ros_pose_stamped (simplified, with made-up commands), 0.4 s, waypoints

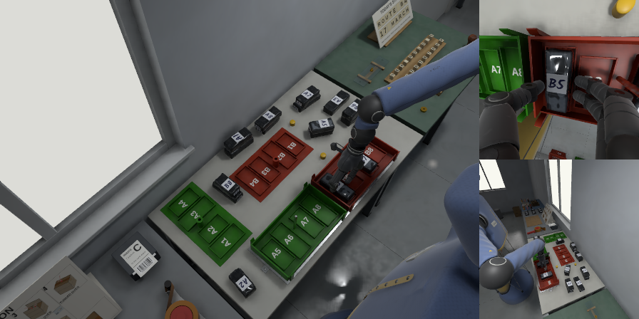R 523 -281 56, -2 24 -97, 9 -97 -24, 54, tips 0 -39 177, 15 38 178, -15 38 178. Base. Camera 153 425 1402, 44 -31 -84, -64 -76 -6
pose: {position: {x: 0.5230, y: -0.2811, z: 0.0560}, orientation: {x: -0.991, y: -0.048, z: 0.006, w: 0.121}}
gripper: {position: 0.0542}
thumb: {thumb_x: 0.0000, thumb_y: -0.0389, thumb_z: 0.1767}
index: {index_x: 0.0152, index_y: 0.0377, index_z: 0.1781}
middle: {middle_x: -0.0152, middle_y: 0.0380, middle_z: 0.1782}
base: {forward: 0.0000, left: 0.0000, turn_left: 0.000}

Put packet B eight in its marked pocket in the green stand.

pose: {position: {x: 0.5237, y: -0.2803, z: 0.0688}, orientation: {x: -0.991, y: -0.048, z: 0.007, w: 0.121}}
gripper: {position: 0.0557}
thumb: {thumb_x: 0.0000, thumb_y: -0.0402, thumb_z: 0.1771}
index: {index_x: 0.0152, index_y: 0.0383, index_z: 0.1782}
middle: {middle_x: -0.0152, middle_y: 0.0385, middle_z: 0.1782}
